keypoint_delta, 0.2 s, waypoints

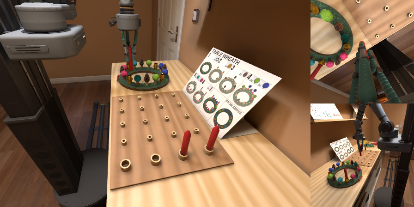R -123 239 764, 0 100 -1, 36 -1 -93, 21. Base. Camera 457, 2 56 83, 100 -3 0

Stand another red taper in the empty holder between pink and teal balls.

R485499550502499498499500506 B500500500
